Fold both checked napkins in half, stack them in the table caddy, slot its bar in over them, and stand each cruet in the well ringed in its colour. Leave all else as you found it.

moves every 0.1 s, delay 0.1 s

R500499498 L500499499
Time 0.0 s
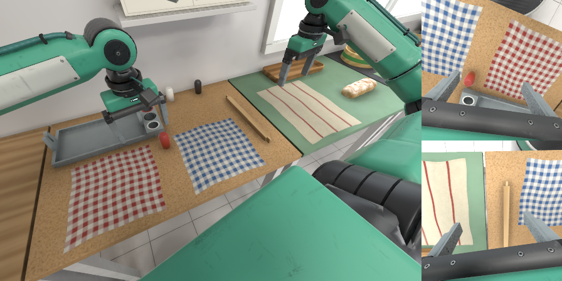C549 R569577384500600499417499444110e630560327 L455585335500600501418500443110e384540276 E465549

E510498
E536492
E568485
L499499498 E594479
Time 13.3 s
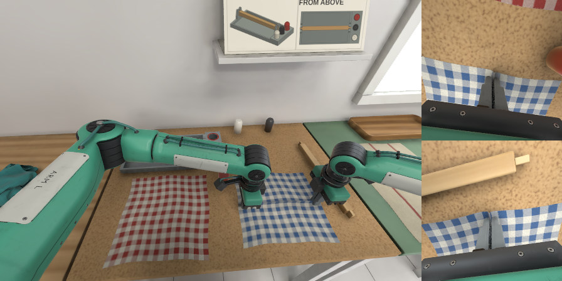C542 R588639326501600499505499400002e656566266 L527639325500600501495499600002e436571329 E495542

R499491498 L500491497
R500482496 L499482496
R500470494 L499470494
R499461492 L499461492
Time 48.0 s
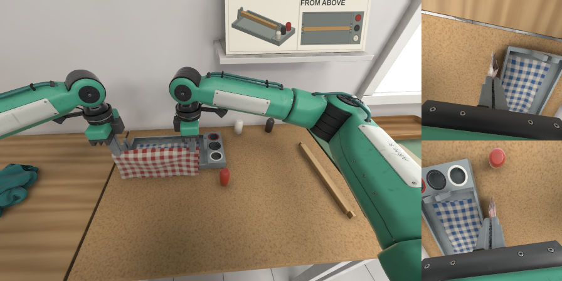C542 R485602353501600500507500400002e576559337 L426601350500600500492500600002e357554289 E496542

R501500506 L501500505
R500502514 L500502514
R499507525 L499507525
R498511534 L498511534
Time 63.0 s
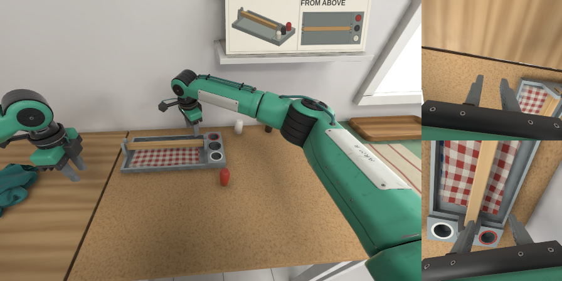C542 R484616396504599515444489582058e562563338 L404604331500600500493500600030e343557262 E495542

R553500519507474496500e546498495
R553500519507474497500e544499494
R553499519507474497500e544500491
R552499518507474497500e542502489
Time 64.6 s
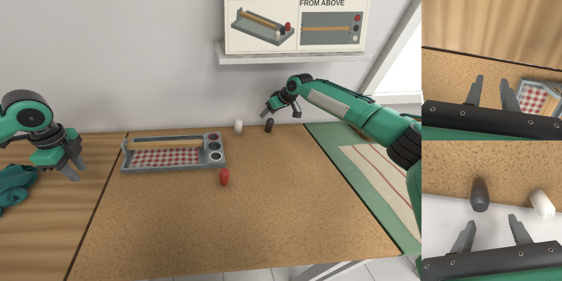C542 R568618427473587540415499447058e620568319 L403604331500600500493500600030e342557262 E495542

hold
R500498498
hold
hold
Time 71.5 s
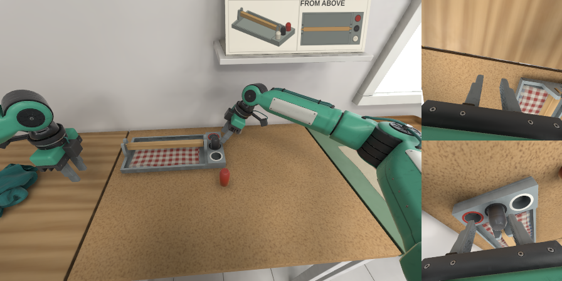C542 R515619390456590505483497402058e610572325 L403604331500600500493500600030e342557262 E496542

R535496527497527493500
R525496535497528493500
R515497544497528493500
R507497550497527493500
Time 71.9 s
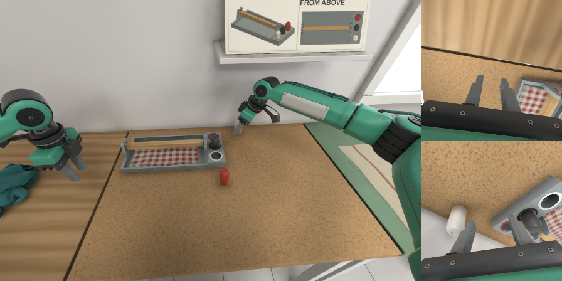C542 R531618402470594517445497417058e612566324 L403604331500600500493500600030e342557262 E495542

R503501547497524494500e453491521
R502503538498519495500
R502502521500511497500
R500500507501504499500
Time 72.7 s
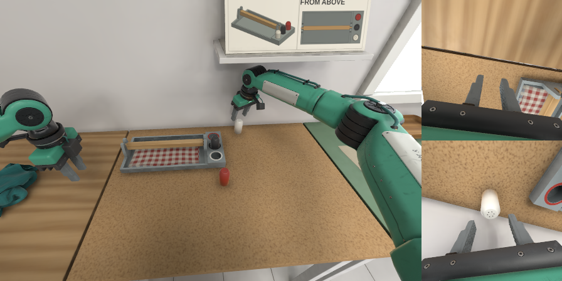C542 R533618423487597521417501444058e593562333 L403604331500600500493500600030e342556262 E495542

hold
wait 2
R500511499
R500523499
R501529499
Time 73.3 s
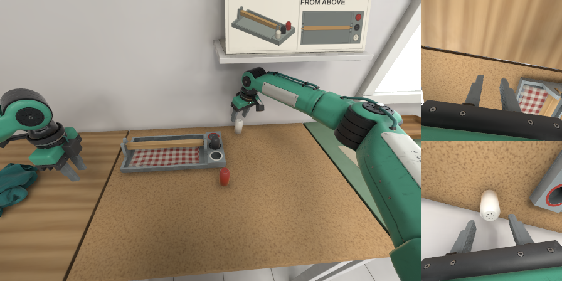C542 R533622423486597521417501444058e593563333 L403604331500600500493500600030e342557262 E495542

R501525499
R501515499
hold
hold
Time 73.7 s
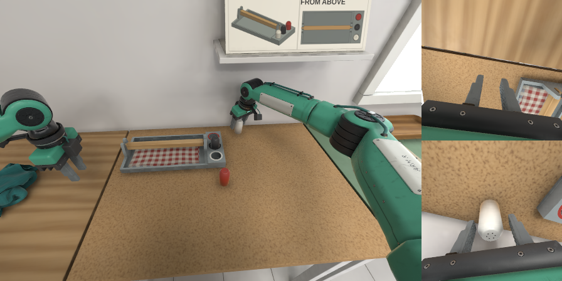C542 R533631423486597521417501444058e592568333 L403604331500600500493500600030e342557262 E495542

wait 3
R502499499
R502498498
hold
hold
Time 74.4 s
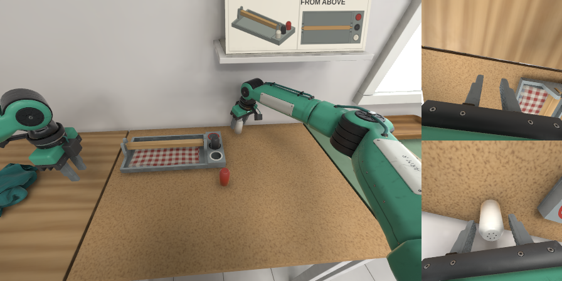C542 R533630423486597521417501444058e592568333 L403604331500600500493500600030e342556262 E495542

hold
R501499499500500500470
hold
hold
hold
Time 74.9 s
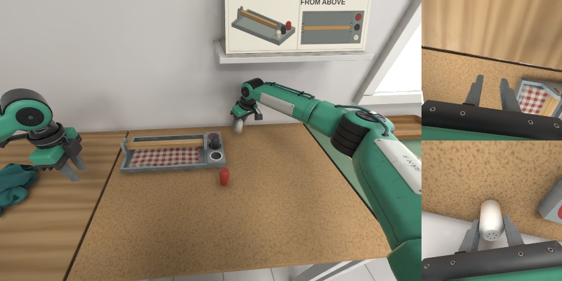C542 R533630423487597521417501444037e592568333 L403604331500600500493500600030e342556262 E495542

hold
hold
R501489497500501500500
R501481492500502500500
R503480475500505500500e522486493
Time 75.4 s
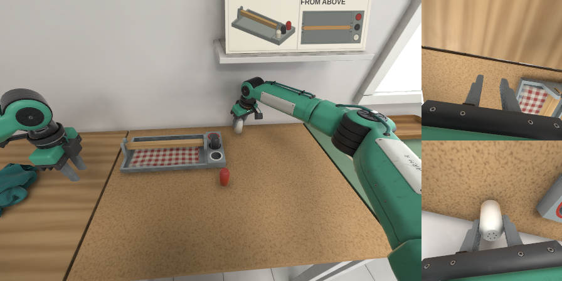C542 R533628422487597521417501445037e593568332 L403604331500600500493500600030e342556261 E495542

R505486456500509500500
R506489447500512501500
R503491445499512501500
R495492449499512500500
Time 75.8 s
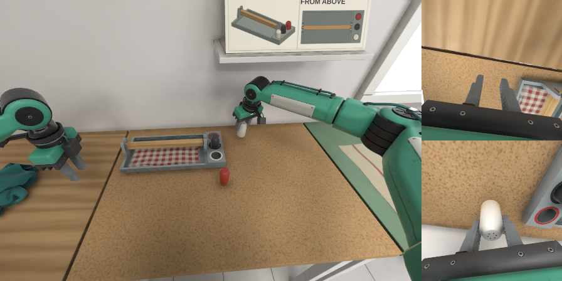C542 R535622405490597524410501456037e606563328 L403603331500600500493500600030e342556262 E495542

R487492454499512500500
R476492460499513500500e497493502
R467492465499513500500
R458492469500512500500
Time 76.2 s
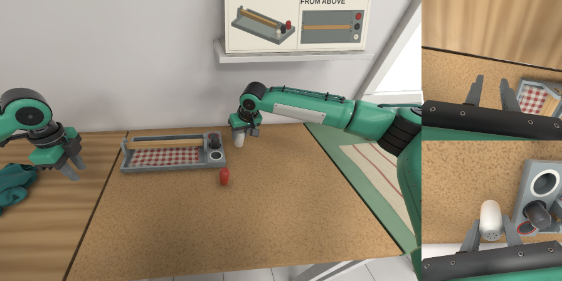C542 R527619387494597525404501473037e612560325 L403603331500600500493500600030e342556262 E495542

R454493474500512500500
R457497479500511500500
R464501483500509500500
R480502489500505501500
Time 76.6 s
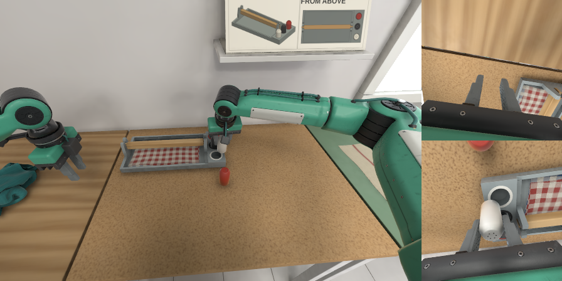C542 R509617377499597525401501490037e600559331 L403603331500600500493500600030e343556262 E495542

R494500496
R501499499
hold
hold
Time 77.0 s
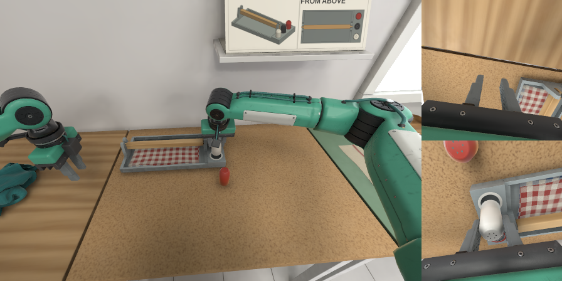C542 R506618375499597525400501493037e595560332 L403603331500600500493500600030e342556262 E495542

R501505499
R501512499
R502516499
R501516498
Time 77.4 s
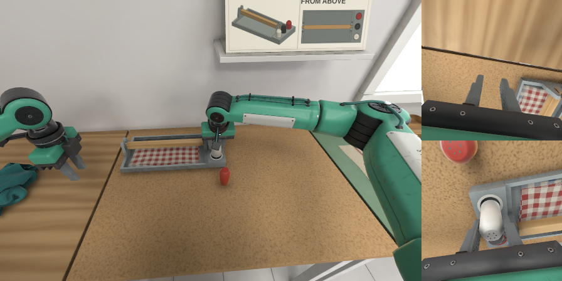C542 R506621375499597525400501493037e596561332 L403603331500600500493500600030e342556262 E495542

R501515499
R501513499
R501508499
hold
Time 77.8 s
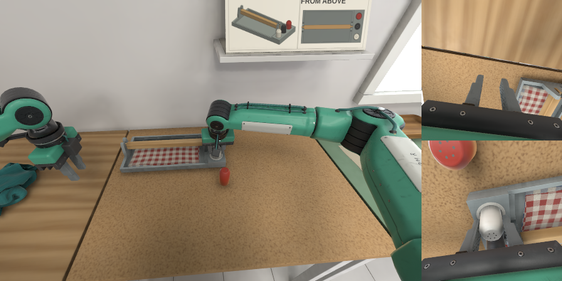C542 R506628375499597525400501493037e595565332 L403603331500600500493500600030e342556262 E495542

hold
R501500499500500500521
hold
hold
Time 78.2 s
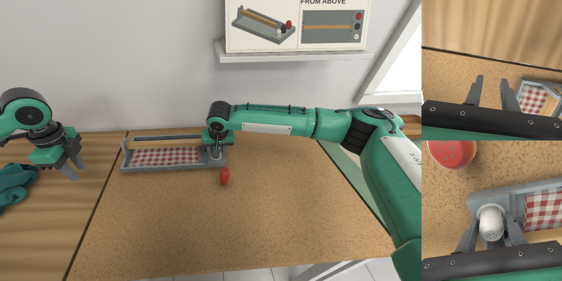C542 R506628375499597525400501493057e595566332 L403603331500600500493500600030e342556262 E495542

hold
R501495499
R501488499
R501479499
R501471498e499485501
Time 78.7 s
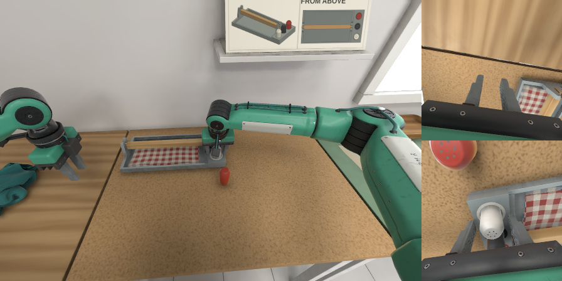C542 R506626375499597525400501493058e595565332 L403603331500600500493500600030e342556262 E495542

R503471490e502483500
R506479478
R510490464
R514497455
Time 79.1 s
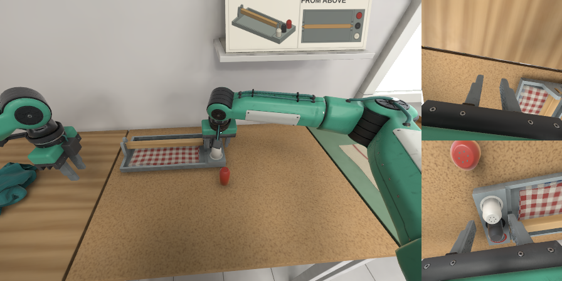C542 R507615371499597526400501493058e598558331 L403603331500600500493500600030e343556262 E495542

R514503453
R512508458e513502494
R508508470
R504504485
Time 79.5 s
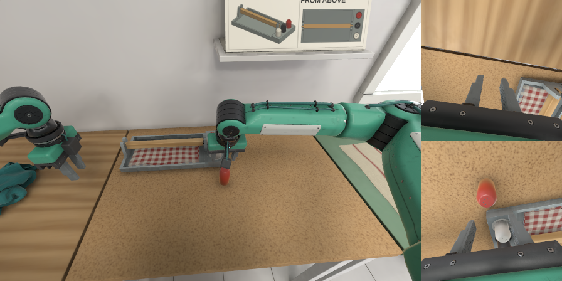C542 R511615353499597526400501493058e605559328 L403602331500600500493500600030e342556262 E495542

hold
hold
hold
R500507499
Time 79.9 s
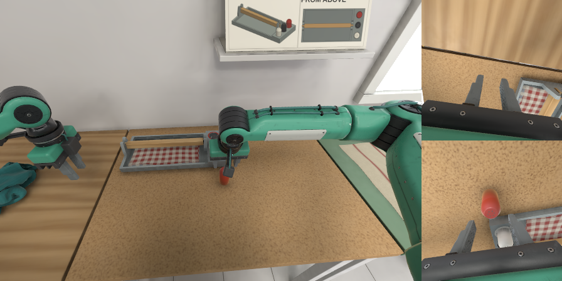C542 R512616349499597526400501493058e606559328 L403602331500600500493500600030e342556262 E495542

R500514499
R500520500
R501521500
R501520499
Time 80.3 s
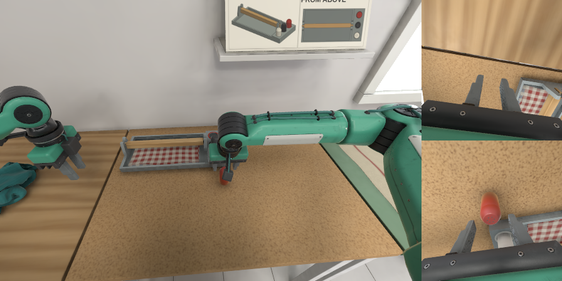C542 R512622349499597525400501493058e606562328 L403602331500600500493500600030e342556262 E495542

R501515499
R501508499
R501502499
hold
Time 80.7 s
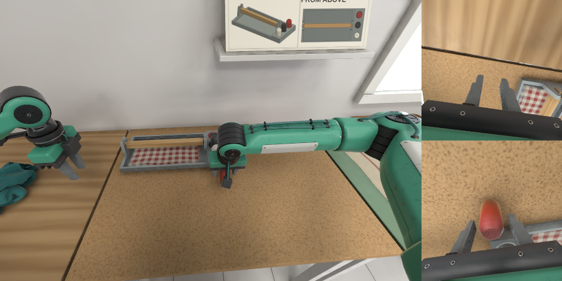C542 R512629349499597525400501493058e606566328 L403602331500600500493500600030e342556262 E495542

hold
R501499499500500500470
hold
hold
hold
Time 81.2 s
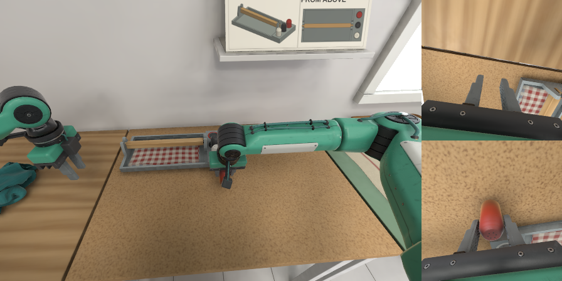C542 R512629349499597525400501493037e606566328 L403602331500600500493500600030e342556262 E495542

hold
hold
R501490500
R505482503500501500500
R517482515500504500500
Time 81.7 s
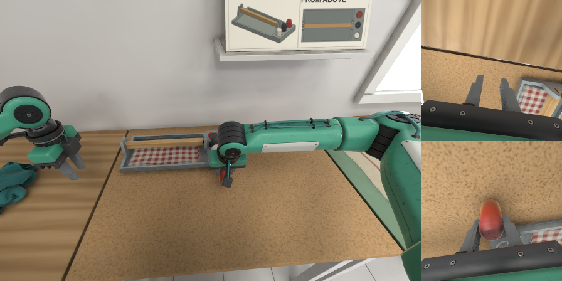C542 R512626349499597525400501493037e606565328 L403602331500600500493500600030e342556262 E495542

R529488527500506500500e520490490
R537492533500508500500e522491488
R539493536501508500500
R537495536500508500500
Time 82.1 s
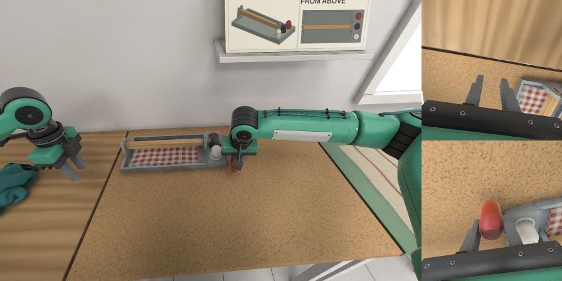C542 R525622361501597525400501502037e613562324 L403603331500600500493500600030e342556262 E495542

R533494535500508500500
R525494534501509500500
R516494533501508500500
R505495531500508500500e488496508
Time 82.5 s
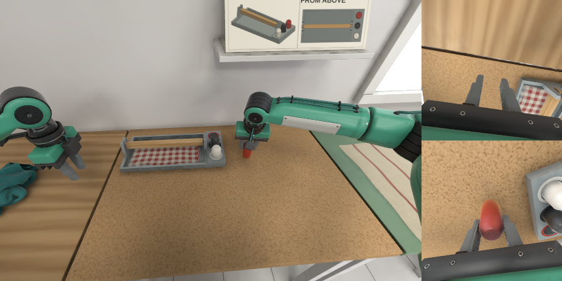C542 R537620376504597525401501514037e618561320 L403603331500600500493500600030e342556262 E495542

R496495529500508500500
R485494527501508500500
R476494526501508500500
R466494525501508499500
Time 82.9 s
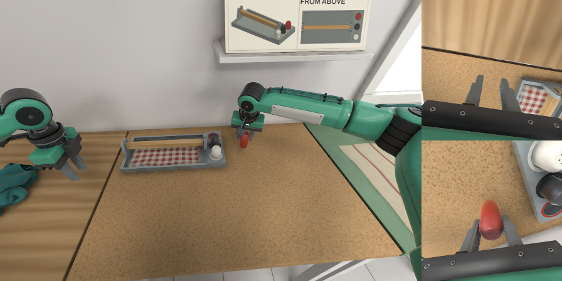C542 R534619389507597524403501526037e611560325 L403603331500600500493500600030e342556262 E495542

R459494524501509500500
R454494523501508500500e445497520
R455494522500508500500e444496516
R459497519501507500500
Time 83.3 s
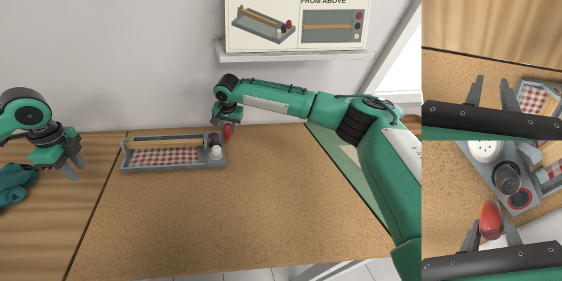C542 R516617399511597523407501537037e592559333 L403603331500600500493500600030e342556262 E495542

R467502515501506500500
R482503508
hold
hold
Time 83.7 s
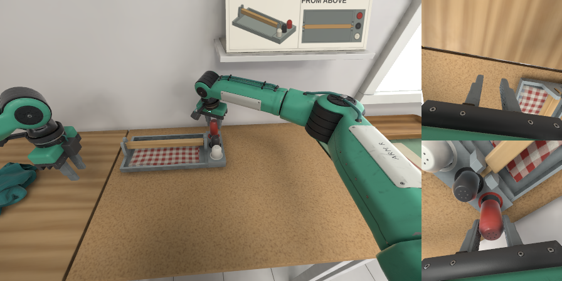C542 R505617405513597523410502544037e574560337 L404603331500600500493500600030e343556262 E496542

R502499499500500501500
R501500499
R501506500
R501512500
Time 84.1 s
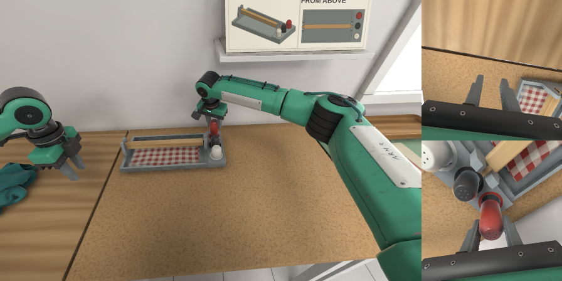C542 R505618405512597523410501544037e574560337 L404603331500600500493500600030e343556262 E495542

R501515499
R501515499
R501515499
R500514499
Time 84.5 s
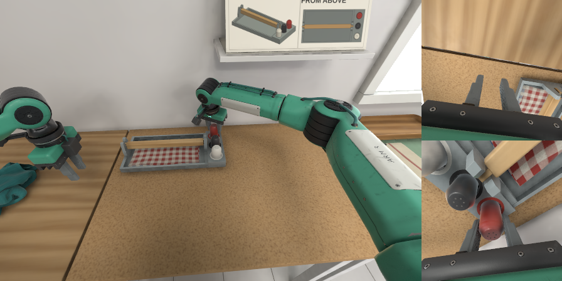C542 R505624405512597523410501544037e574563337 L403603331500600500493500600030e342556262 E495542

R501509499
hold
hold
hold
R502501499500500500521
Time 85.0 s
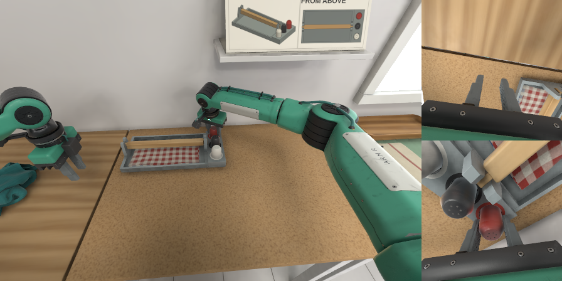C542 R505627405512597523410501544037e574566337 L404603331500600500493500600030e343556262 E495542

hold
hold
hold
R501494499
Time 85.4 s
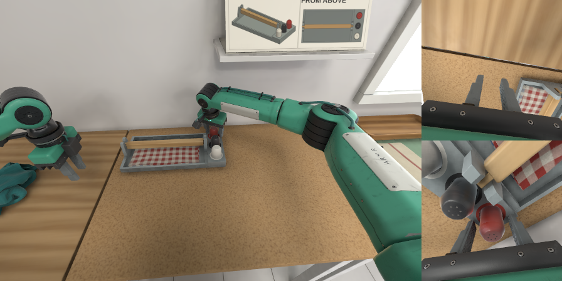C542 R505628405512597523410501544058e574566337 L404603331500600500493500600030e343556262 E495542

R501487499e499492500
R500479497e499486501
R499471493
R496471483
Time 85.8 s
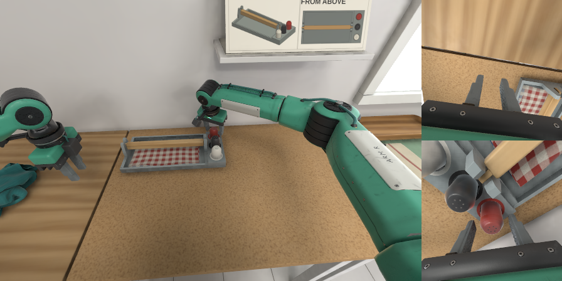C542 R505624405512597523410501544058e574563337 L403603331500600500493500600030e342556262 E496542

R492476470
R489483458
R488486451
R487488448e506495499
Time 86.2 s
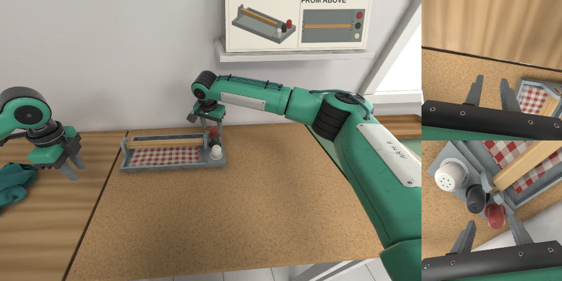C542 R501613394512597523410501544058e578558337 L403603331500600500493500600030e343556262 E495542

R486489447e502493500 Le501497501
R486489447e499494500
R486490446e495497501
R486488447e493495501 Le501502503
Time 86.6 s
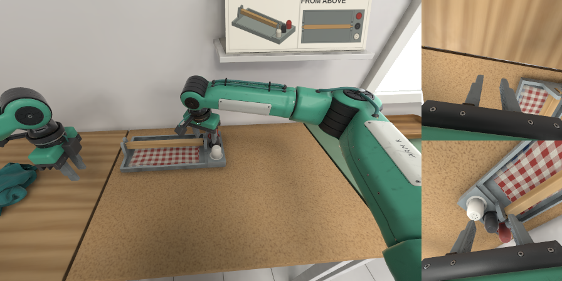C542 R495609372512596523410501544058e580555337 L404603331500600500493500600030e342555262 E495542

R486489446e491494501
R488491453e488498502
R490491464e489498502 Le502498502
R495495477e493499501
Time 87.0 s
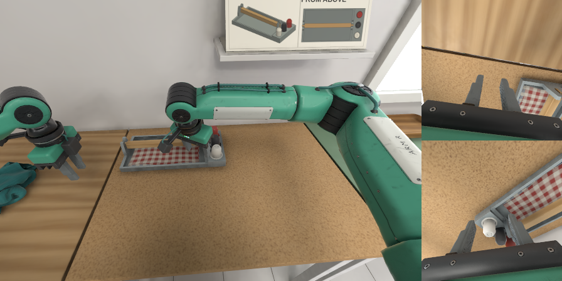C542 R489604351512596523410501544058e576553337 L404603331500600500493500600030e343556262 E495542

R499499489
hold
hold
hold
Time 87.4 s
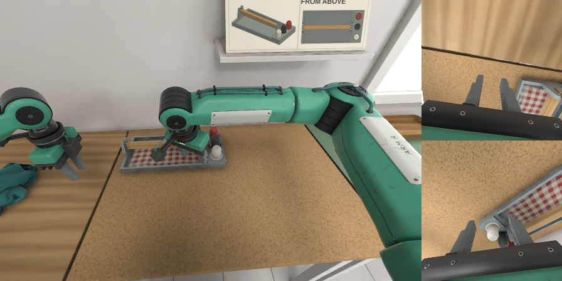C542 R488603345512597523410501544058e575553337 L404603331500600500493500600030e343556262 E495542

hold
hold
hold
hold
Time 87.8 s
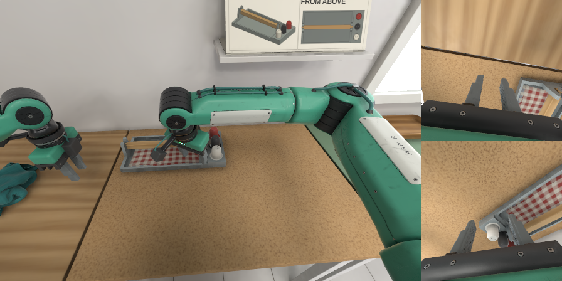C542 R488603345512597523410501544058e575553337 L404603331500600500493500600030e343556262 E495542

hold
hold
hold
hold
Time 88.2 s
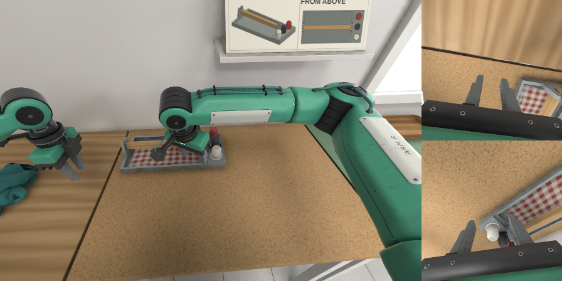C542 R488603345512597523410501544058e575553337 L404603331500600500493500600030e343556262 E495542

done
